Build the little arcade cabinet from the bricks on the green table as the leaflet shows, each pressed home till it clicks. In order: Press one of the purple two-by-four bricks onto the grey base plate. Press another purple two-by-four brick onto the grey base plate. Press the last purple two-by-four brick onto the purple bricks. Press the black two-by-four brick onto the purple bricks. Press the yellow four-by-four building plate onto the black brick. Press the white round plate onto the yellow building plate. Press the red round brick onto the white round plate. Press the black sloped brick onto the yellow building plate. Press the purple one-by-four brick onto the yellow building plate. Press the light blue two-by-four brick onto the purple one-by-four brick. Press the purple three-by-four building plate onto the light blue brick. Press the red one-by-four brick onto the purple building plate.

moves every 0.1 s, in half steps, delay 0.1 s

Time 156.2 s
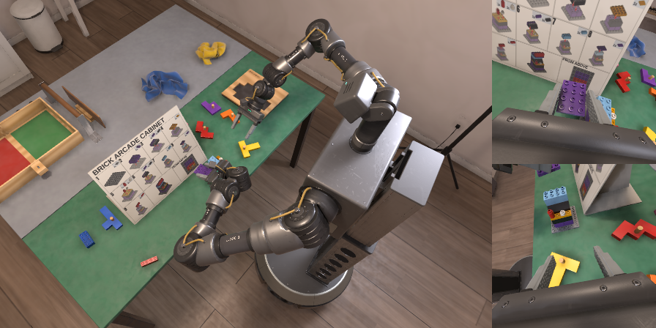C561 R503804455453570447425500566073e583718513 L466795406431555547556500583047e466763313

L543504562500514500500e504500561
L530512541500510500500e499492544
L518514523
L508512511500504500500
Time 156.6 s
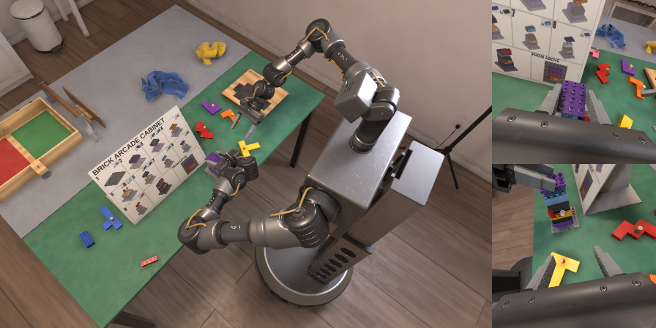C561 R503804455453570447425500566073e583718513 L475796419436554554564501577047e467764327

L503508505
L500504500
hold
hold
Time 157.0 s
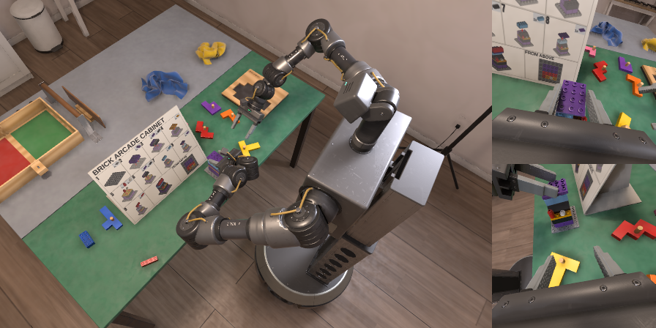C561 R503804455453570447425500566073e583718513 L477798421437554555566501575047e466762329

hold
hold
L503500496500500498500
L505504495
L505506495
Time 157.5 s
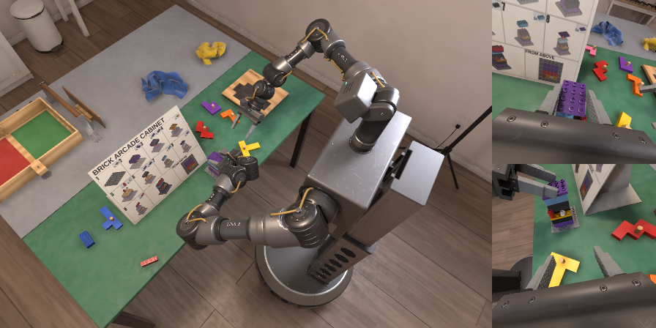C561 R503804455453570447425500566073e583718513 L477798421437555555566500575047e466763329

L502504500
L502506500
L500506500500498500500
L498504500
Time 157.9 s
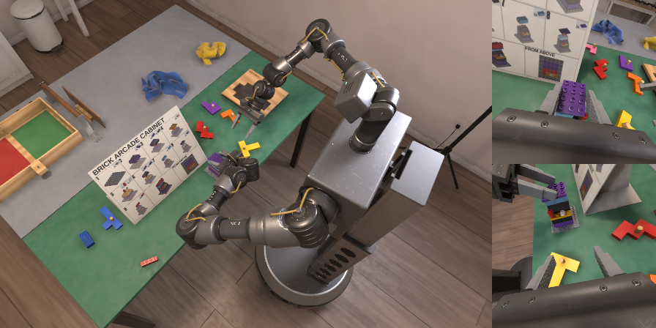C561 R503804455453570447425500566073e583718513 L477799420437555555566500575047e466761330

L498502502
L498502498
L501502494
L502502498
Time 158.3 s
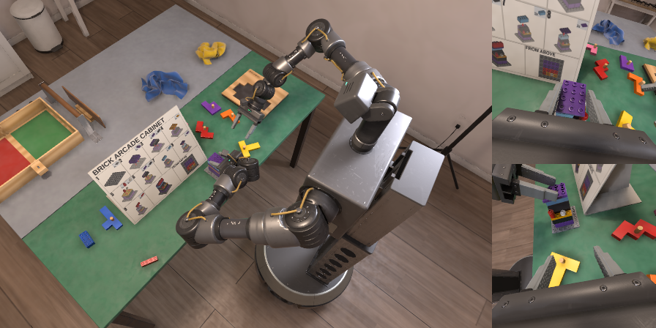C561 R503804455453570447425500566073e583718513 L477800420437555555566500576047e465761330

L503502505
L501504504
L497504504
L498508500
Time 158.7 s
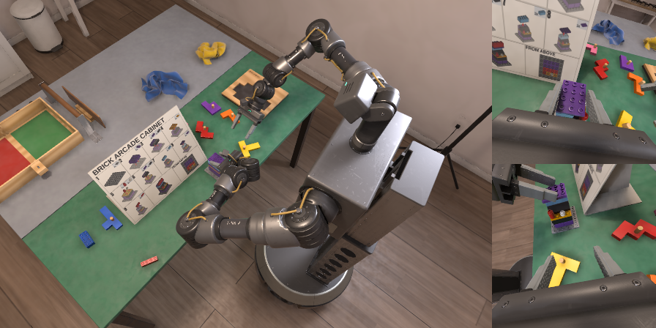C561 R503804455453570447425500566073e583718513 L478800420437555555565500576047e466761331

L498512498498500498500
hold
hold
L500512498
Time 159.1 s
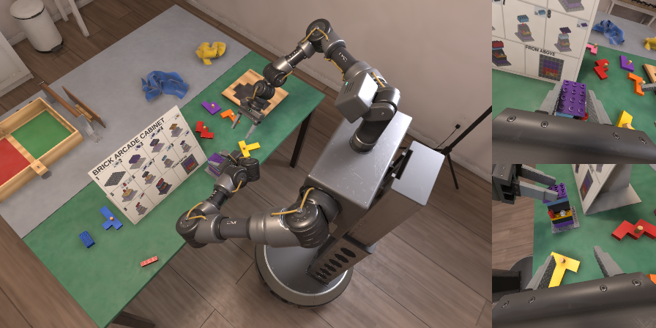C561 R503804455453570447425500566073e583718513 L477800420437555555565500576047e465761331

hold
R498500500 L498512498
L498508498
L498506498500500498510
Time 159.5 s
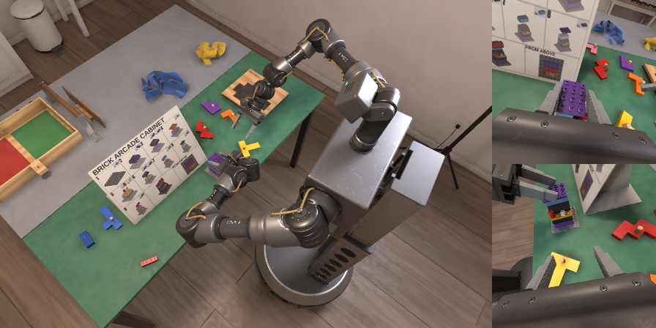C561 R503804455453570447425500566073e583718513 L477800420437554555565500576047e465761331

L498506498500500498506
hold
L500500500
L502496500
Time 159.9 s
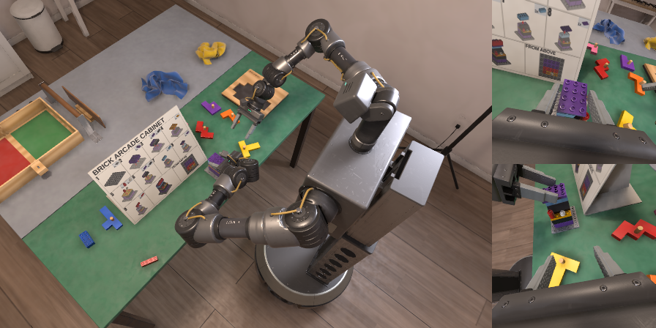C561 R503804455453570447425500566073e583718513 L477801420437555555565499576053e465760331

L502488500500502500500
L500478500
L495482493500500502500
R500500500 L492490487
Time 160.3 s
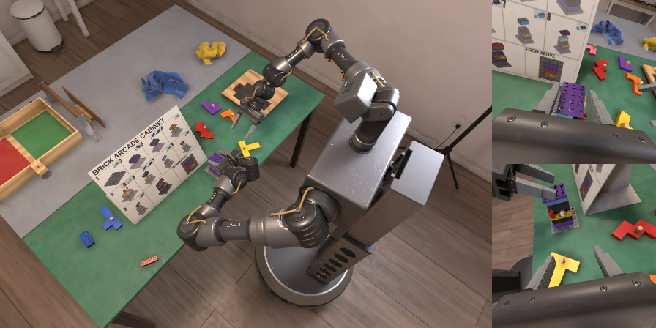C561 R503804455453570447425500566073e583718513 L477798420437555555566499575053e467763328

L495494491
hold
hold
L500500500500500500460
L500500500500500500460
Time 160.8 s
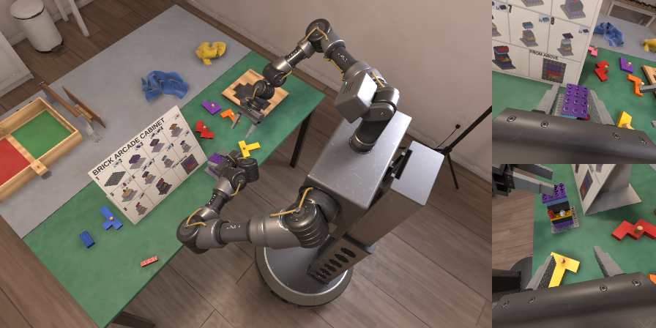C561 R503804455453570447425500566073e583718513 L476797418437555555566500575053e466763326

L500500500500500500460
L500500500500500500464
hold
hold
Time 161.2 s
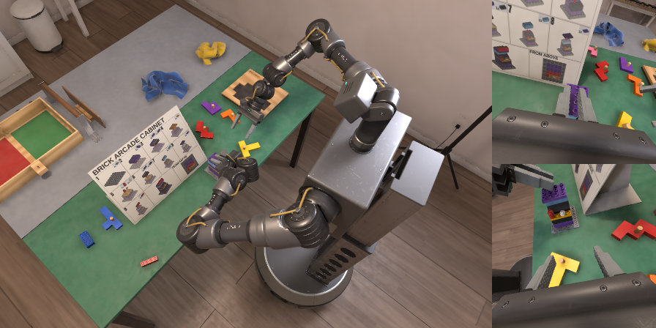C561 R503804455453570447425500566073e583718513 L476797418437555555566500575008e466763326

hold
L500506500
L500514500
L500516500
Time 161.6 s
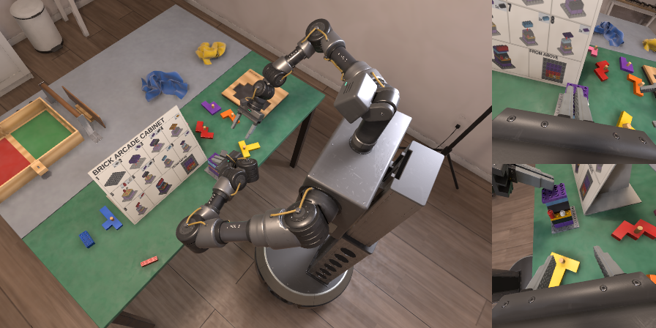C561 R503804455453570447425500566073e583718513 L476798418437555555566500575005e466763327

L500518500498500500500
L500522498496500497500
L502530498495500495500
L502532498
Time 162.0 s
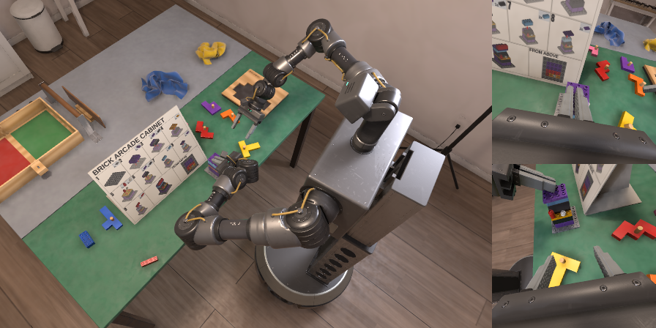C561 R503804455453570447425500566073e583718513 L476799418436554555565500576005e465760329

L502530498
hold
L500530498493502495500
hold
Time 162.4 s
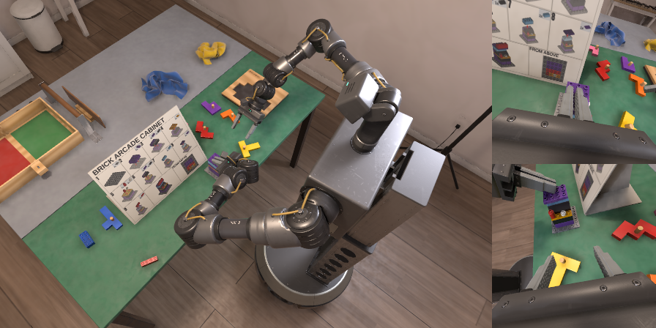C561 R503804455453570447425499566073e583718513 L476799418436554555565500576005e464759330

hold
L500522500498500498500
L500512500500500498500
L500500500498502498500
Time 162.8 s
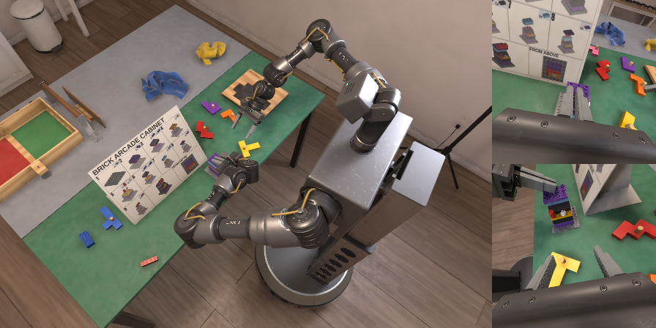C561 R503804455453570447425500566073e583718513 L476799418436553555565500576005e464759330

L500488500
L500486500
hold
hold
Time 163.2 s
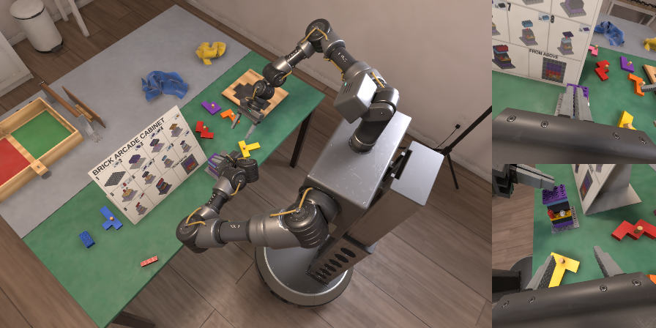C561 R503804455453570447425500566073e583718513 L476798418437555555566500575005e466763327

hold
L495494495500498500500
L488486486500494500500
L477488470500490500500
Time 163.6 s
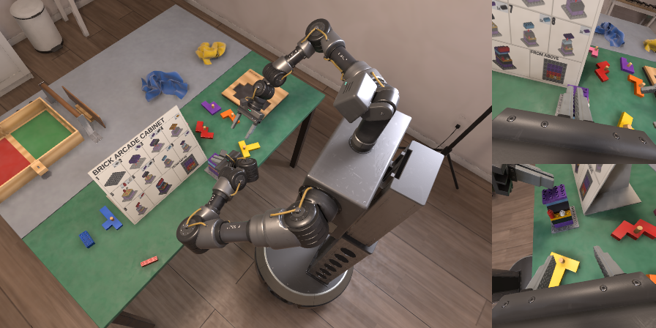C561 R503804455453570447425500566073e583718513 L475797418436555554565500576005e466763326

L464490458502486500530
L451498441502480500500
L439506427500474500500
L433512416498470500500
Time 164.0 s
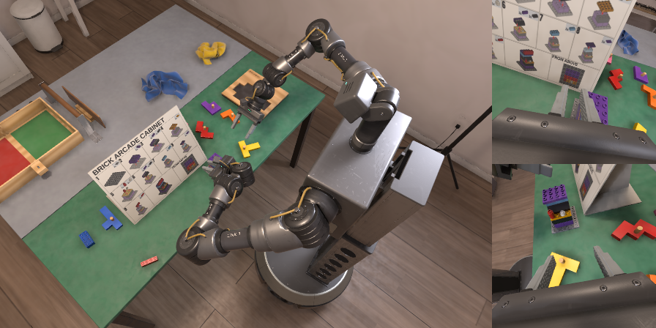C561 R503804455453570447425500566073e583718513 L466796407430555546555500584030e467765317

L431514412500468500500e496482437
L430518409500468500500e494476438
L428518407500468500500
L432520406500468500500
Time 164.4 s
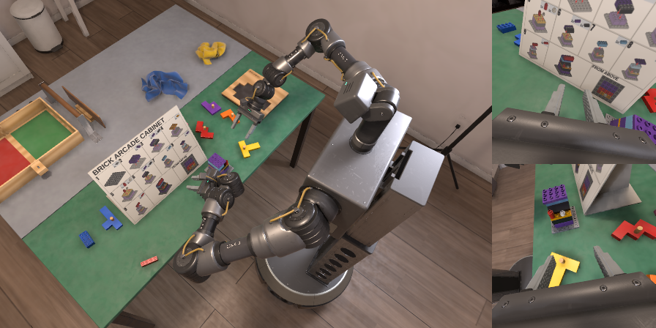C561 R503804455453570447425500566073e583718513 L451799388421555529534500594035e466762303

L437518404500468500500
L441518403498468500500
L443518403500470500500
L444518400500468500500
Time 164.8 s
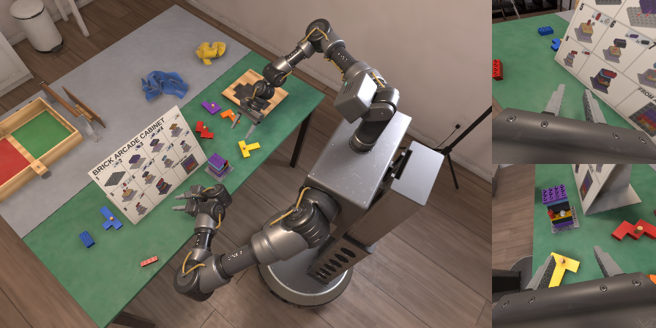C561 R503804455453570447425500566073e583718513 L437803367417555509511500599035e468759289

L446518398500468500500
L452520395500468500500
L452518395500468500500
L456518399500470500500
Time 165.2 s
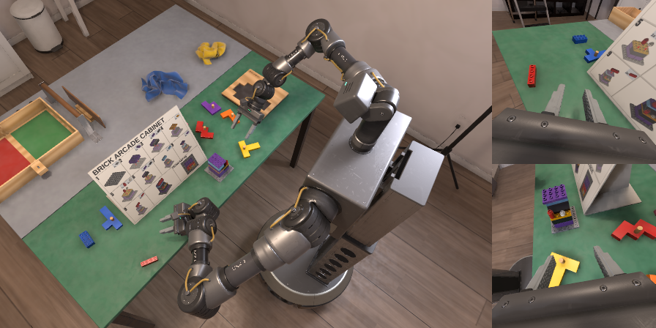C561 R503804455453570447425500566073e583718513 L426807345417556490487499599035e473757277

L459518404500472500500
L464516413498474500500
L468516424498476500500
L477514445500484500500
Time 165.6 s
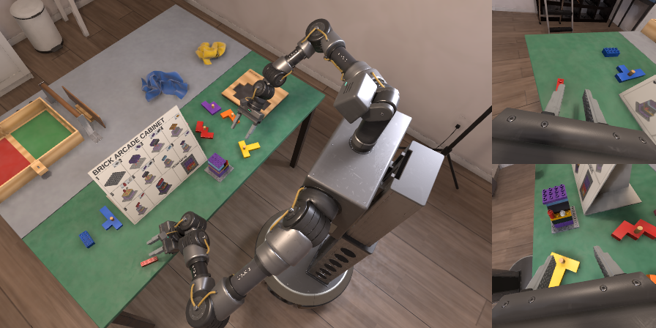C561 R503804455453570447425500566073e583718513 L417811325422556473467500594035e479759268

L486512463500490500500
L493508479500494500500
L497504491500496500500
hold
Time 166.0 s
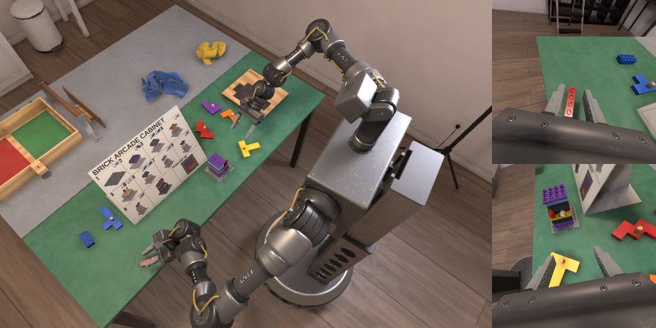C561 R503804455453570447425500566073e583718513 L414813318424556467460500592035e482760266

L500500500
hold
L500500500
L500502500
L500512502
L500522502
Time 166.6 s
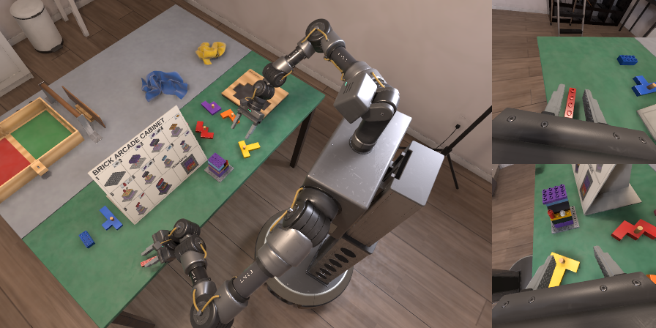C561 R503804455453570447425500566073e583718513 L414814318424556467460500592035e482760266

L500530500
L500534500
L500526500
L502514500
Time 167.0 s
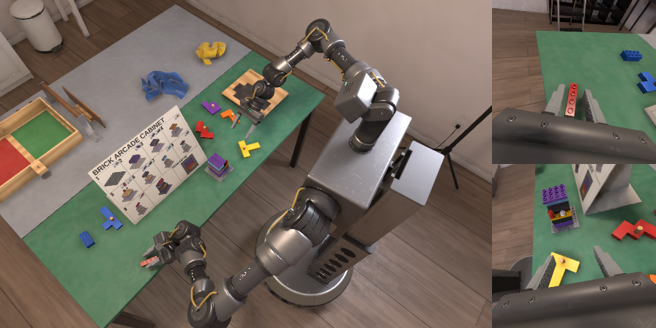C561 R503804455453570447425500566073e583718513 L414819318424556467460500592035e480760268

L502506500
hold
hold
L500500500500500500465
hold
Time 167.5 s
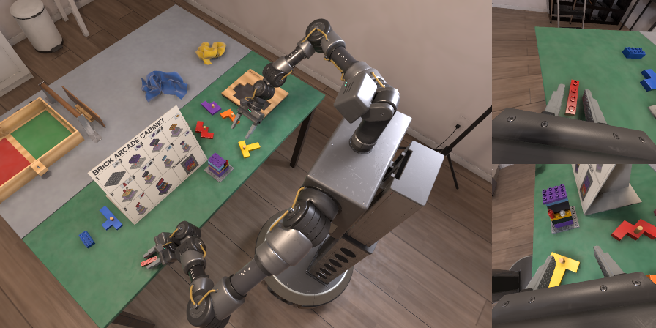C561 R503804455453570447425500566073e583718513 L414822318424556467460500592035e479760269

hold
hold
hold
hold
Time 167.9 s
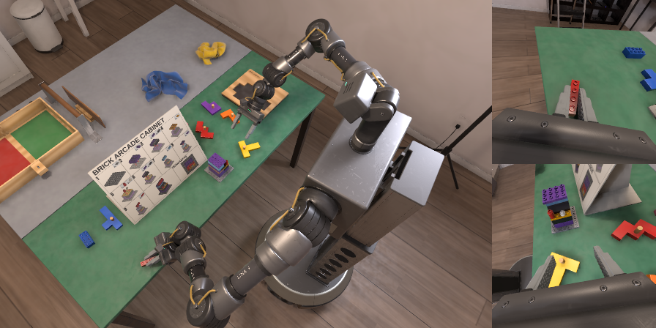C561 R503804455453570447425500566073e583718513 L414822318424556467460500592014e479760269

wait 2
L503492509500504500500
L507484519500506500500
L510476538500510500500
L515474557500516500500
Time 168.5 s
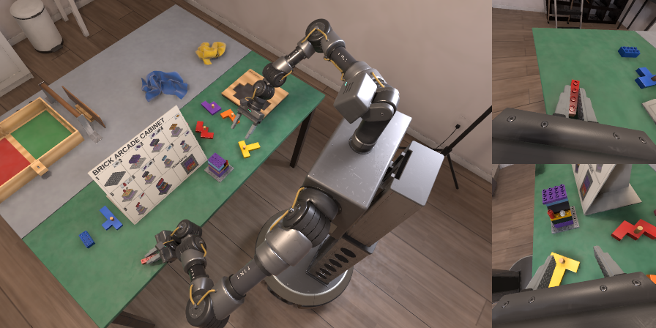C561 R503804455453570447425500566073e583718513 L415819321423556469463500593014e479759269

L520472574500522500500
L526470589500526500500
L530470600500528500500
L533472607500530500500e468490547
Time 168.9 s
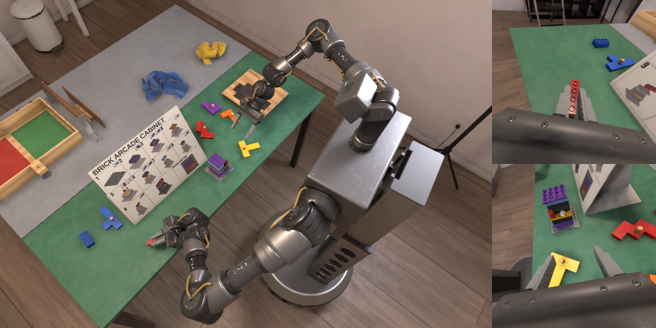C561 R503804455453570447425500566073e583718513 L420813338419556483479500598014e475757273

L537474605500530500500e469492552
L540474604500530500500
L544472602500530500500
L550472601500530500500
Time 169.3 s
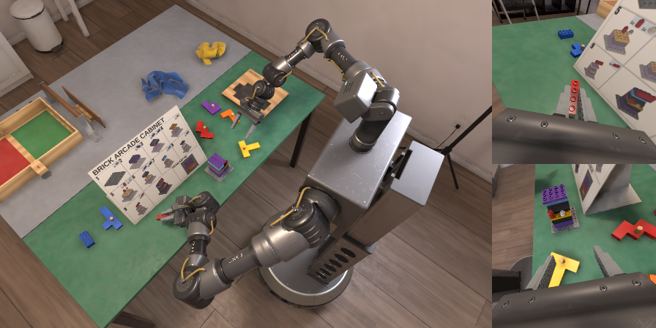C561 R503804455453570447425500566073e583718513 L428807361417556501501500600014e469756284

L556472600502530500500
L559472597500530500500
L564472592500528498500
L571474589500528498500
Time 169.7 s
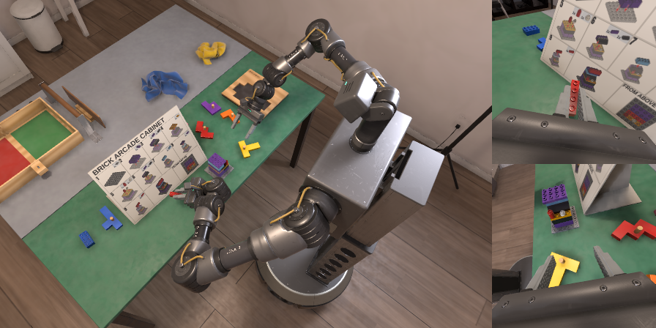C561 R503804455453570447425500566073e583718513 L440801382419556519524501597014e466759295

L571472585502528500500e497514558
L573472585500528500500e498512562
L576474581500526500500e506520564
L580476580500526500500e512526565
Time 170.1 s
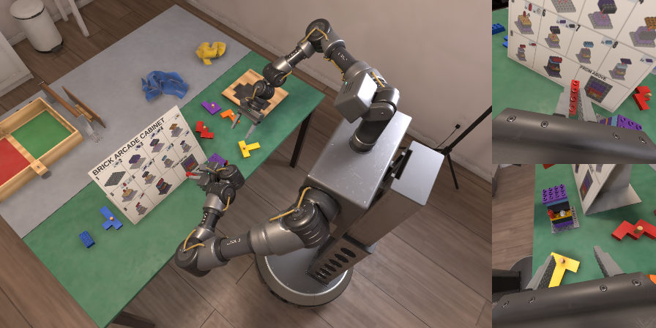C561 R503804455453570447425500566073e583718513 L454796398424556534541500591014e467763308

L577478575500526500500
L573484573500524500500
L565494563502522500500
L554502552502518500500
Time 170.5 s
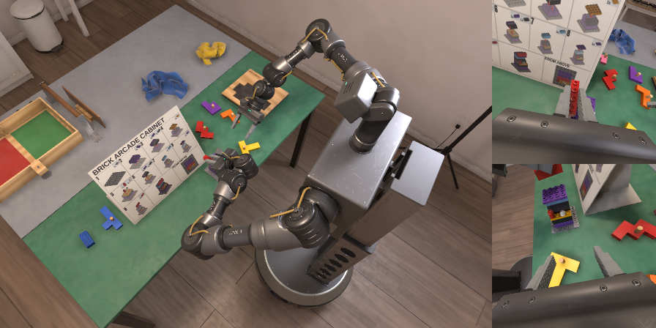C561 R503804455453570447425500566073e583718513 L473791416433556548559500581014e470769322

L537512534500514500500
L521514520
L511514510500504498500
L503508505
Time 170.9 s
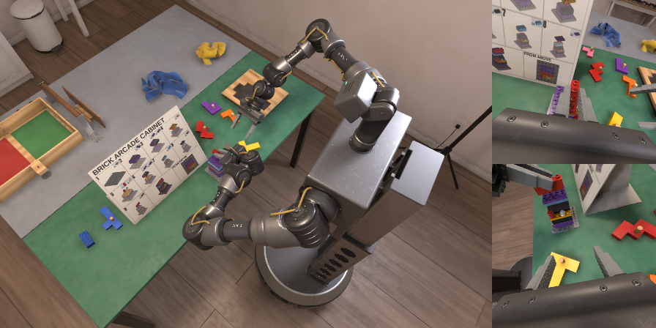C561 R503804455453570447425500566073e583718513 L480794423437556554565500576014e470768330

hold
hold
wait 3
L498506500
L498512500
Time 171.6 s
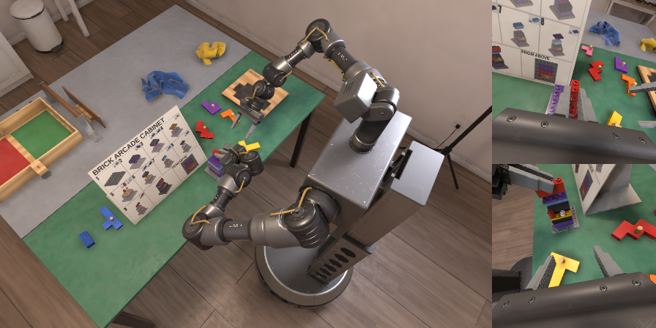C561 R503804455453570447425500566073e583718513 L480794423438556554566500576014e470768330

L498512500
L500510500
hold
L498502500
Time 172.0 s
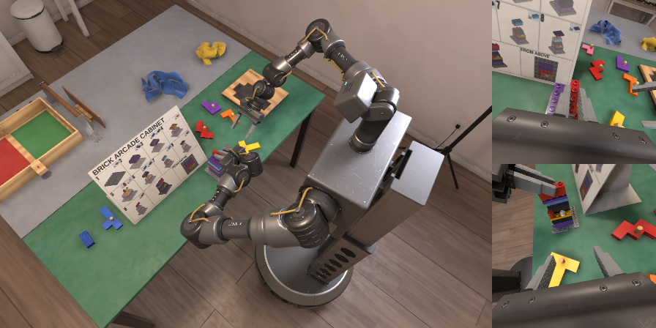C561 R503804455453570447425500566073e583718513 L480797423437556554565500576014e469766331

L498502498
L503502496
L504502499
L504502503
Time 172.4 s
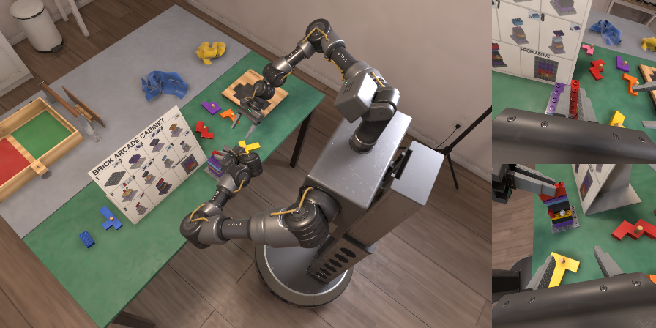C561 R503804455453570447425500566073e583718513 L480797423437556555565500576014e468765331

L499504504
L497504504
L498512500498500500500
L500518498496500497500
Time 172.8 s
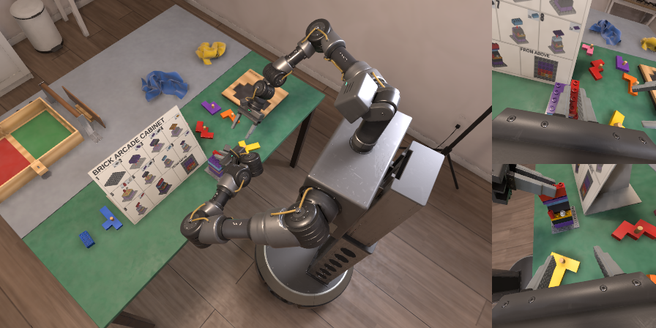C561 R503804455453570447425500566073e583718513 L480797423437556554565500576014e469766331

L500518498
hold
hold
L500506498498500500500
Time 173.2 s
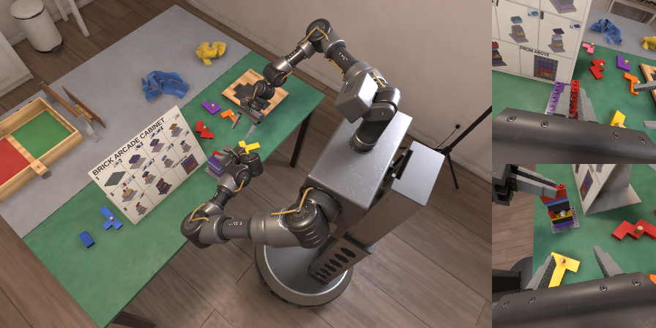C561 R503804455453570447425500566073e583718513 L480798423437556554565500576014e469765332

L498502500500500500510
L498500500
hold
hold
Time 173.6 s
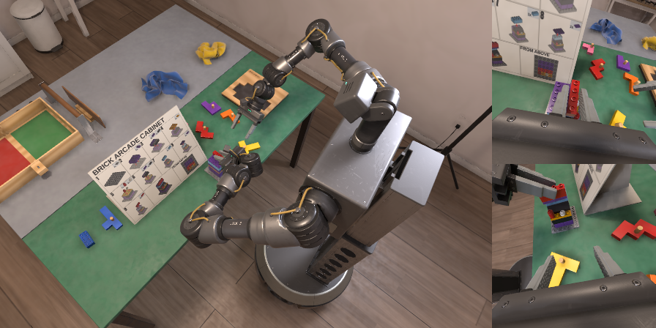C561 R503804455453570447425500566073e583718513 L480798423437556554565500576025e469766331

hold
hold
L502488500
L502476500
L502462500
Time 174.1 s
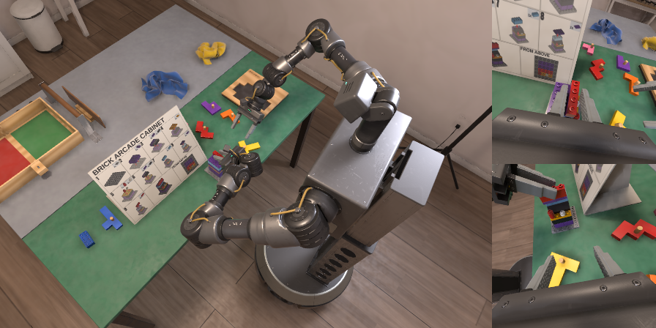C561 R503804455453570447425500566073e583718513 L480797423437556554565500576024e469767331

L500448500500500500526e521530493
L500436500e524530500
L500428500e525528510
L500430500e523522520
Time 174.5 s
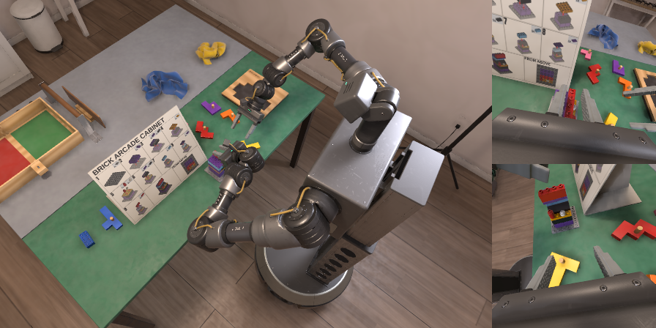C561 R503804455453570447425500566073e583718513 L480786423438557554565500576035e475774329

L500436500
L500450500
L500464500
L500478500
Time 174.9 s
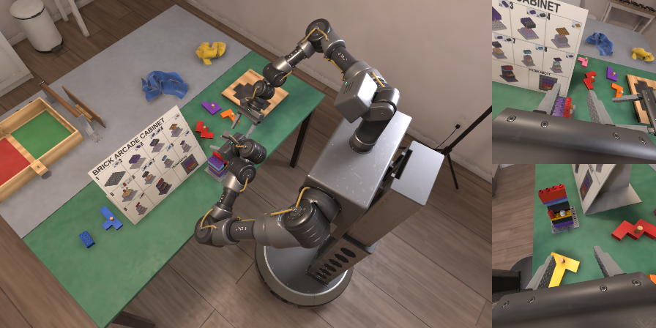C561 R503804455453570447425500566073e583718513 L480773423438557554566500576050e479778334

L500488500
hold
hold
hold
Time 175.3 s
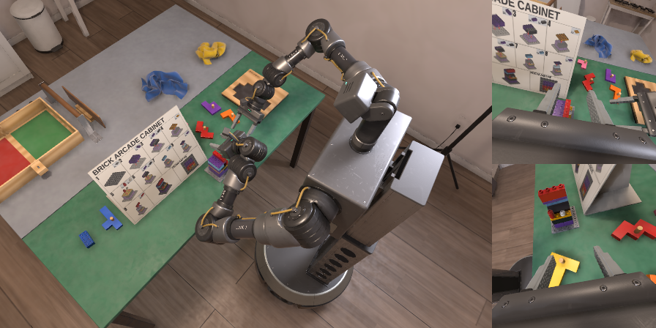C561 R503804455453570447425500566073e583718513 L480770423438556554565500576050e479778335

hold
hold
hold
hold
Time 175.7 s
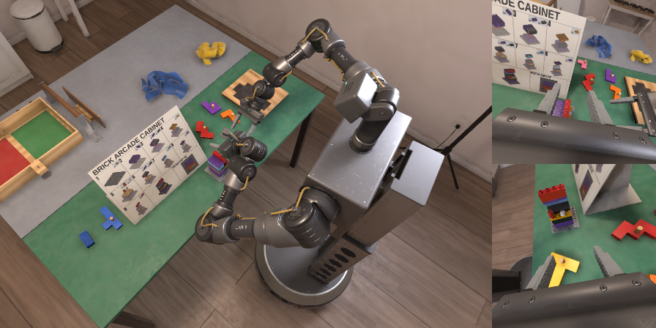C561 R503804455453570447425500566073e583718513 L480770423437556554565500576050e479778335

hold
hold
